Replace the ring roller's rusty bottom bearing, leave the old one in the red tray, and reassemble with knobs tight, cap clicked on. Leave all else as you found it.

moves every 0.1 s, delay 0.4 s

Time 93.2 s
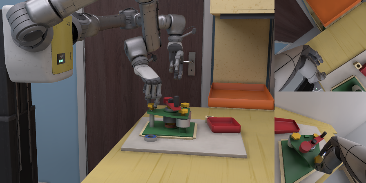C511 R512577598501600498565498424016t515527634i517570635m507548568r489547560e493459566 L541558670488570430488429431033t515474634i526424636m507425635r489457572e483498752

R499497500501464500500t500512497
R499497499501465500500t500512497
R498497499500473499500t500513497e495494481
R498497499500486499500t500513497
Rt500512497
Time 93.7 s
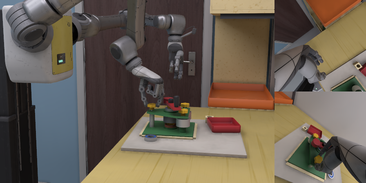C511 R513577598502600499598498482016t515527634i517570635m507548568r489547560e490453560 L541559670488570430488429431033t515474634i526424636m507425635r489457572e483498752

Rt500512497
Rt500512497
R499498499t500506499i501494499
R499500500500502500500t500500501i499500500
R499501500500503500500t500499500i500501500
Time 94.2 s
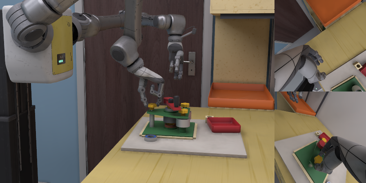C511 R512577598502600500598498521016t515527634i517570635m507548568r489547560e489451552 L541559670488570430488429431033t515474634i526424636m507425635r489457572e482498752

hold
R498500499500503500500t500500499i501501499
R498499499500504500500t500499500i500501500
R498498499500514500500t499495500i500506500m500500501
R498498500500530500500t499493500i500510500m500499506r500498505e505505522
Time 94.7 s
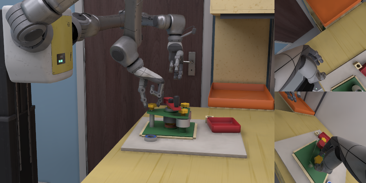C511 R512577599502600500598498518018t514525634i517571636m507548568r489547560e489452552 L541558670488570430488429431033t515474634i526424636m507425635r489457572e483498752

R499498500500545500500i500509500m500498508
R499499500500554500500t500498500m500498508r500499506
R499500500500558500500m499500506r500499506e510519526
R499500499500559500500i499500500m499501504r500499505
R499500499500560500500r500499504
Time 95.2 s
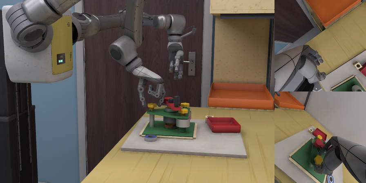C511 R512577598502600500598498478028t513519634i517581635m507547573r489545564e491454560 L541558670488570430488429430033t515474634i526424636m507425635r489457572e483498752

R499500498500560500500
R499500498500559501500m500500501e511527499
R499500498500559501500
R499500499500560500500
R499499498500560500500
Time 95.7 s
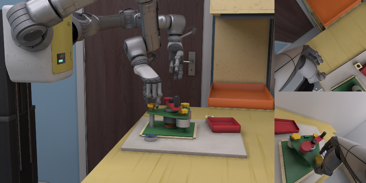C511 R512577598502600498528498404029t513519634i516582635m506547579r489544571e496465568 L541559670488570430488429431033t515474634i526424636m507425635r489457572e483498752

R499500498501560500500
R499500497501560500500e505521466
R499500497501559500500
R499499498501559500500e497510456
R498500498501560500500
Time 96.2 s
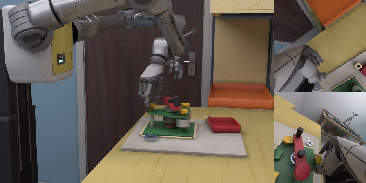C511 R512577598499600498430498429029t513519634i516582635m506547580r489544571e501477559 L541559670489570430488429431033t515474634i526424636m507425635r489457572e483498752

R498500498501560500500
R498499498501560500500
R498499498501560500500e480495448
R498499499501560499500
R498499499501560499500
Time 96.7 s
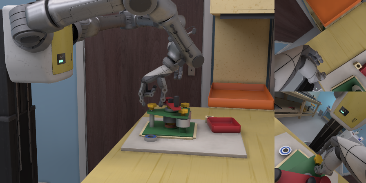C511 R512577598498600499402498517029t513519634i516582635m506547580r489544571e500481542 L541559670488570430488429431033t515474634i526424636m507425635r489457572e483498752

R498499500502560499500
R499499499502560499500
R499499499501560499500
R498499500500560499500
R498499500500560499500
